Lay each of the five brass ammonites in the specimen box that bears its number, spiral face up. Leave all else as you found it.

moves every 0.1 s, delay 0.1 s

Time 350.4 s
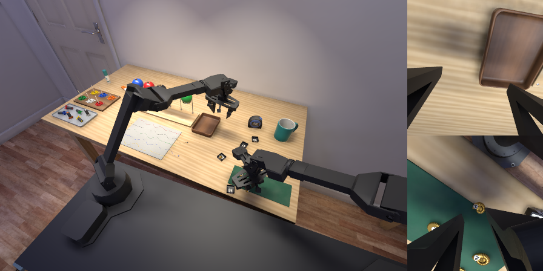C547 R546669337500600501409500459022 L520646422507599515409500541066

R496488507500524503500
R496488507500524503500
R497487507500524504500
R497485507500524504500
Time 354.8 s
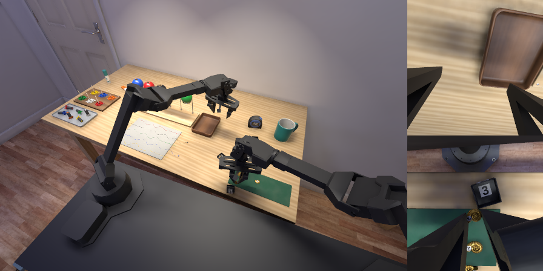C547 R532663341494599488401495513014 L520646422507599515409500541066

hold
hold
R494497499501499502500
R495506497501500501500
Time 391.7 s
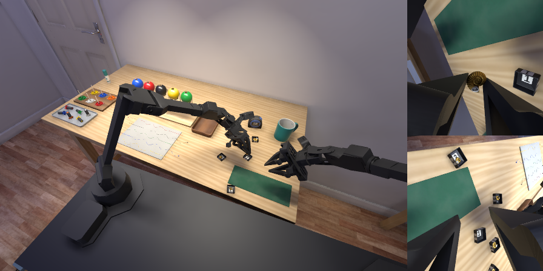C547 R561643348431566529443426534030 L549650373564567463465569564016

R490481499514490482500 L508501509514499519500
R490483499514489482500 L508501510514497518500
R490485499513489482500 L507501511514496518500
R490488500513489481500 L508501511514495518500
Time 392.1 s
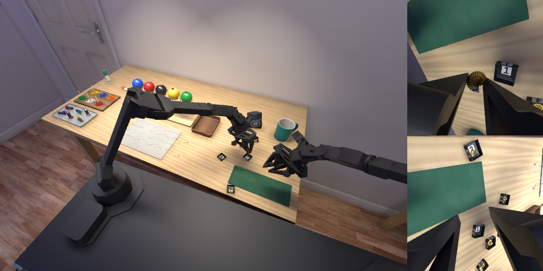C547 R560644346444577529425438521030 L550654375547584474448550569016

R490491500512489481500 L508501512514494517500
R490492500512489481500 L509503512514493517500
R490494500512489481500 L509504512514492516500
R490493500512489481500 L508506511513491515500
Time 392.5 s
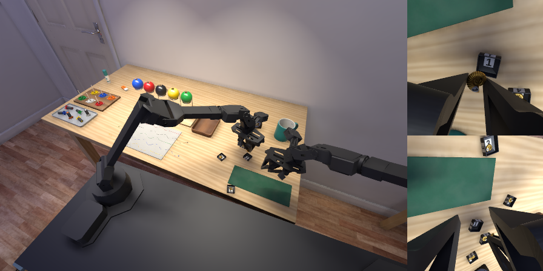C547 R558644345458585531411454507030 L551658379529595489433528569016

R489492500512489481500 L507506509512491514500
R489492500512489481500 L507502506509494509500
R489492500512489482500 L506496504
R489492501511489482500
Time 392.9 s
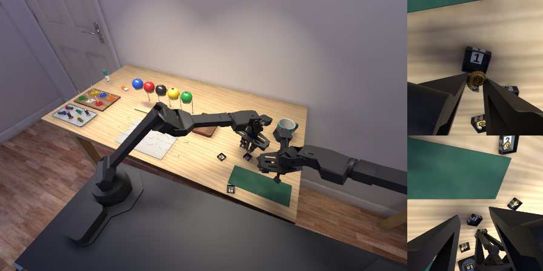C547 R556645344476590537403478491030 L552664382512599502424508565016

R489492501511490483500
R490492502509493488500
hold
R494490504504498498500
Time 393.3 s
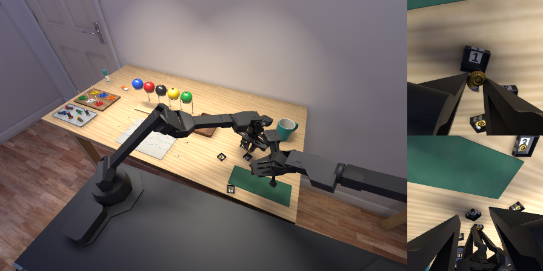C547 R554646343487590542402494481030 L552664382512599502424507565016

hold
hold
L504496499501499498500
L503503498
L503509497
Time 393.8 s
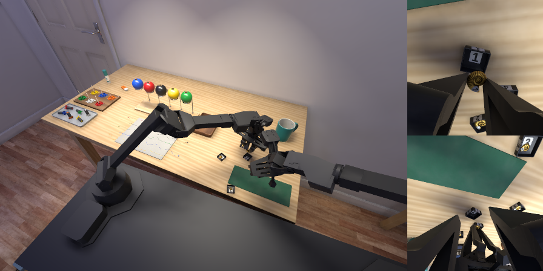C547 R554646343489590543402497481030 L552664382512599503424507564016

L503511497500500499500
L504510496
L504507496
L505504497501500499500
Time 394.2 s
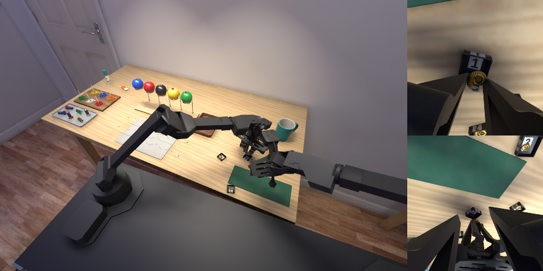C547 R554646343489590543402497481030 L552669382511599502424507564016

L504502497
L504500497
L505498497501500498500
hold
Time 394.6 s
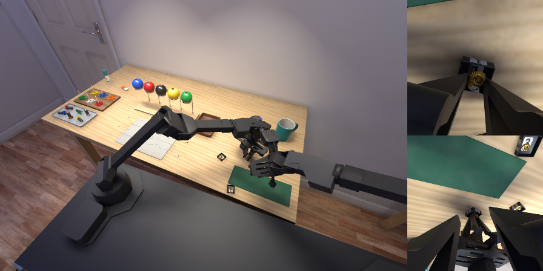C547 R554646343489590543402497481030 L552672381511599503423507564016

hold
L506489499501500497500
L507484501501500496500
L507483501
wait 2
L507483501501500496510
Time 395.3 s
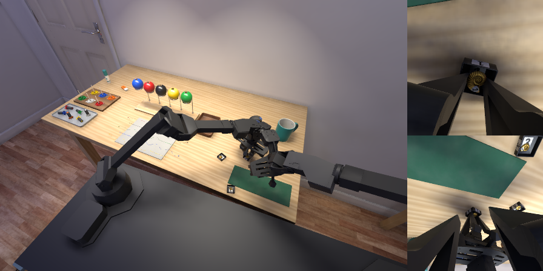C547 R554646343489590543402497481030 L552673381511599503423507564016

L507483501501500496504
hold
L507483501501500496497
hold
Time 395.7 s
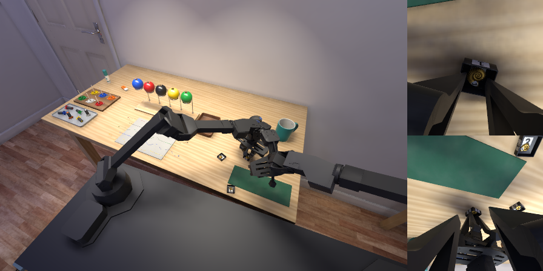C547 R554646343489590543402497481030 L552673381511599502423507564018

hold
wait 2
L506483502502500496497
hold
L507476502
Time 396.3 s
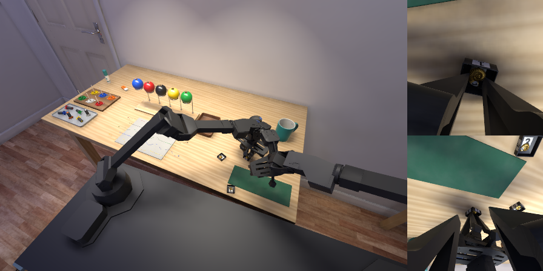C547 R554646343489590543402497481030 L552673381511599502423507564015

L506462501502501495500
L501447499
R495490503 L493432497502501494500
L481427492501501495525
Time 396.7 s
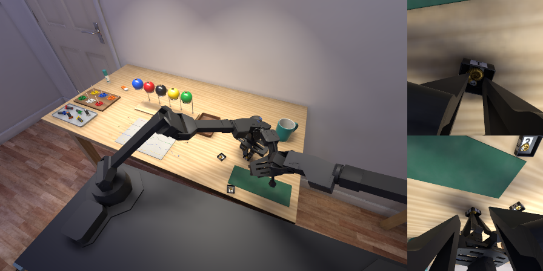C547 R554646343488590543402497481030 L551670381511599502423507564015

L472433488
L470443487501501496500
L474453488
L481464490
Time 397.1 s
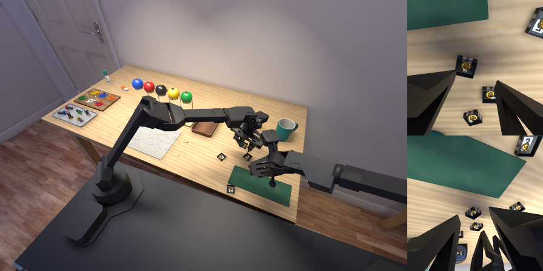C547 R554646343489590543402497481030 L543655378512599502423508564040

hold
hold
hold
L503481498
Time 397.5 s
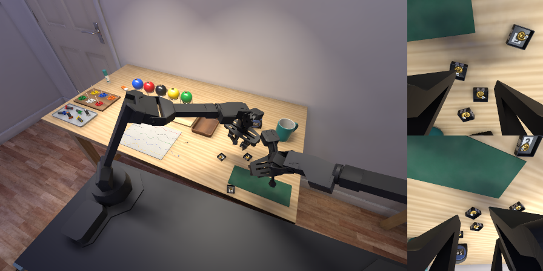C547 R554646343489590543402497481030 L538650376512599502423508564040

hold
hold
hold
hold
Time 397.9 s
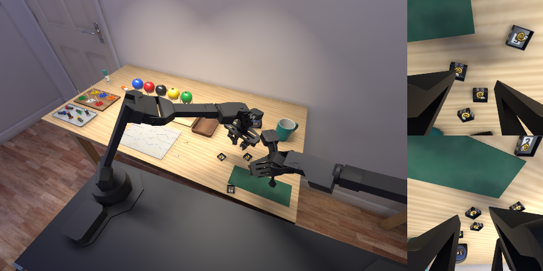C547 R554646343489590543402497481030 L538650376512599502423508564040

hold
hold
hold
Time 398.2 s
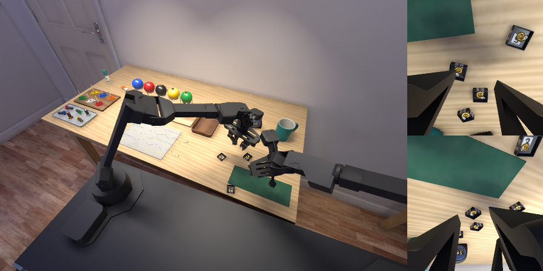C547 R554646343489590543402497481030 L538650376512599502423508564040

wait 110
L504482499
hold
hold
hold
hold
hold
hold
hold
hold
hold
hold
hold
hold
hold
hold
hold
hold
hold
hold
hold
hold
hold
hold
hold
hold
hold
hold
hold
hold
hold
hold
hold
hold
done
